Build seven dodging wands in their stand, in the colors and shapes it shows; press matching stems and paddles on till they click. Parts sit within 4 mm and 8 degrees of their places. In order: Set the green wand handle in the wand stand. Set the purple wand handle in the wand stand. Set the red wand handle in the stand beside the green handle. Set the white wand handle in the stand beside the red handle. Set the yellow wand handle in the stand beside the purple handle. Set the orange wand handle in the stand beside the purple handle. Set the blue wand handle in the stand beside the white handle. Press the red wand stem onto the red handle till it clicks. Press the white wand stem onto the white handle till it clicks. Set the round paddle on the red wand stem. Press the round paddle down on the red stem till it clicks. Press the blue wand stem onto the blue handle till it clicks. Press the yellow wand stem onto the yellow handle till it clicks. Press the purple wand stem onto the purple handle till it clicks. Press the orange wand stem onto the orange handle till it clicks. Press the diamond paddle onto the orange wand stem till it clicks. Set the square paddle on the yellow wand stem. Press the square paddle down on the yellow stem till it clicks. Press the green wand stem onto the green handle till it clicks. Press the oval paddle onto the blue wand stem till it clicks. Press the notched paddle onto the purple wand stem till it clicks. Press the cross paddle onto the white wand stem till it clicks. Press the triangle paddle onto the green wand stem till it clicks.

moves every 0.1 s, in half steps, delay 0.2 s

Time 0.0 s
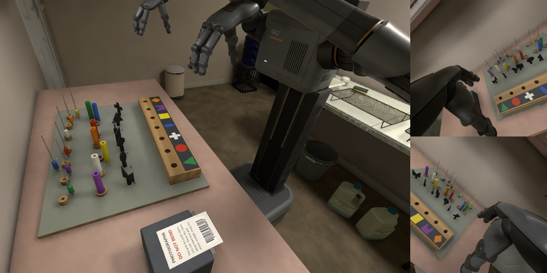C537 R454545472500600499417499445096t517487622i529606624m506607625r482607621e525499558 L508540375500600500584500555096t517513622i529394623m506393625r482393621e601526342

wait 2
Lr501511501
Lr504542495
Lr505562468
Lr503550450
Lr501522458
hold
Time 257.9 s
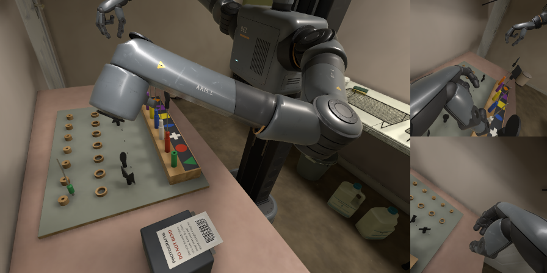C537 R418549465498600498410498456023t516527624i525567625m506567624r487540566e491510549 L462569370535561571593490464029t518485608i527423609m506457574r487460567e557547324

R560480432499488502500 L526502429469484511500e562464488
R560486432499488502500 L528502429469484511500
R558494431499488502500 L526504430470484509500
R561498430500488500500 L526504429468482508500
R561504430498488499500 L526504429468482508500
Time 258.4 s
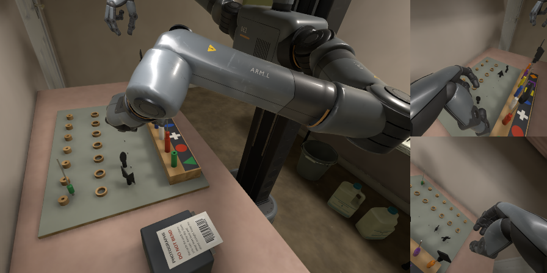C537 R434542447497600498416496446023t516527624i525567625m506567624r487540566e485509545 L468570350515582554598494482029t518485608i527423609m506457574r487460567e574538320

R560506432497488501500e466494462 L527504431467484505500
R558512436499488502500 L527504431468484504500
R554518440499488502500 L525504432468482504500
R546524448498490499500 L523504436467482501500
R539526456498490499500 L523504440467484501500
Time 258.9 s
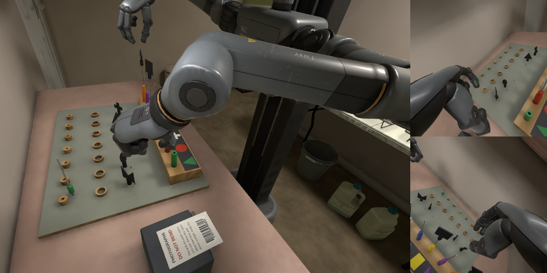C537 R450544429496600497422495437023t516527624i525567625m506567624r487540566e475509534 L475571330503596529600497500029t518485608i527423609m506457574r487460567e588528321

R525530472 L520504448471486501500
R513530486499496502500 L516502457478488499500
R505518493 L510502476487494499500
hold
hold
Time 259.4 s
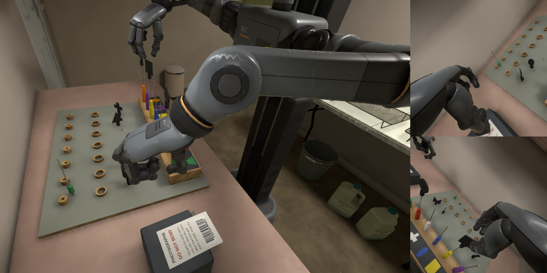C537 R459551418496600496427494432023t516527624i525567625m506567624r487540566e469511526 L481573313500600503599500514029t518485608i527423609m506457574r487460567e595521323

hold
hold
R501516503t500504500i500496500m500498500
R501532503500498500500t500506500i499494500m500496500
R499534502t500506500i499494500m500495500
R499528502t500505500i499494500m500495500
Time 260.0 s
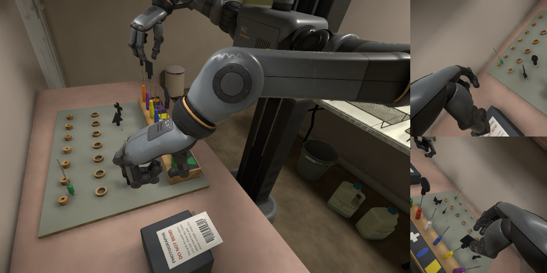C537 R459553418496600496427494431021t516528624i525566625m506566624r487540566e469511526 L481573312500600501599500515029t518485608i527423609m506457574r487460567e595521324

R500524500t500505500i499494500m500495500
R502518501t500505500i499493500m500495500
R502510501t500505500i499494499m500495500
Rt500505500m500495500
R500500500501500498500t500500499m500495500
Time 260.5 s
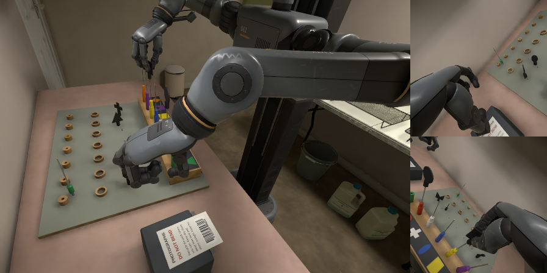C537 R459561418496600496428494431004t517537624i524556625m506558624r487540566e469514527 L481573312500600501599500515029t518485608i527423609m506457574r487460567e595521324

Rt502515494i499492497m500494497r500500499
Rt504530486i499484493m500489493r500500497
Rt507540477i498479489m500485489
Rt507538478r500500497
Rt507537479i498478489r500500497 L500498500
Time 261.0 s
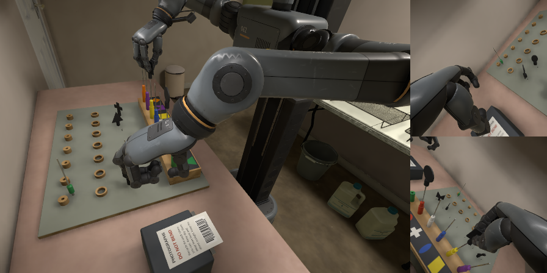C537 R459561418497600496428495431000t516539623i524553625m506554624r487541565e469514527 L481573312500600501599500515029t518485608i527423609m506457574r487460567e595521324

R500500500498502499500m500484491r500500497
R500500500497514501500r500500497
R498498499497528503500
R500498500497536503500r500501497
R501500498497536501500e489488471
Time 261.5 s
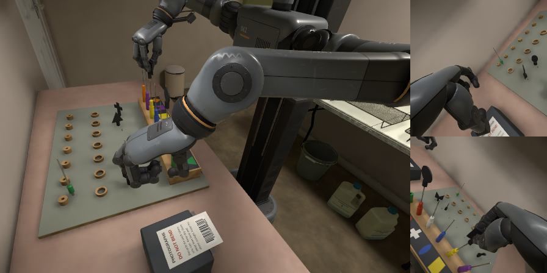C537 R459561418496600495425494434000t516541623i524553625m506554624r487541560e468514526 L481573312500600501599500515029t518485608i527423609m506457574r487460567e595521323

R501500498497536501500
R501500498497534503500r500501499
R500500500497522501500
hold
hold
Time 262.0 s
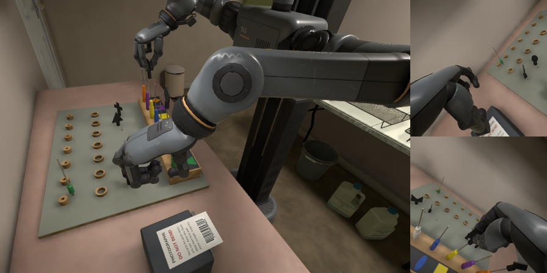C537 R459561418493600494408491463000t516541623i524553625m506554624r487542557e465512518 L481573312500600501599500515029t518485608i527423609m506457574r487460567e595521323

hold
R502502501
R503506499
R500510500
R500514500500498500500
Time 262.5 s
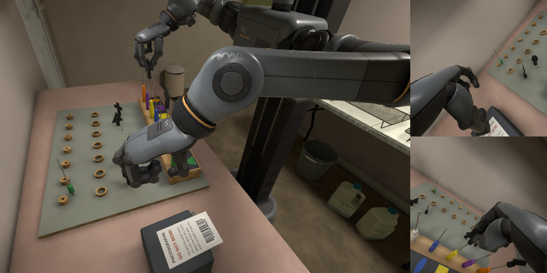C537 R459561418493600494407491466000t516541623i524553625m506554624r486542557e465512517 L481573312500600501599500515029t518485608i527423609m506457574r487460567e595521323

R499518502
R499522502
R499524502
R499528502
R496502498500500500500
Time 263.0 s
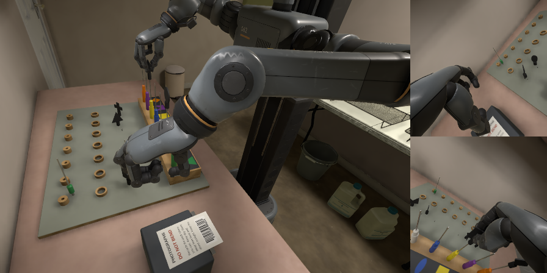C537 R459562418492599493407490465000t516541623i524553625m506554623r486542557e465512518 L482573312500600501599500515029t518485608i527423609m506457574r487460567e595521323

R497502501501500498500
R496504500501500498500
hold
hold
hold
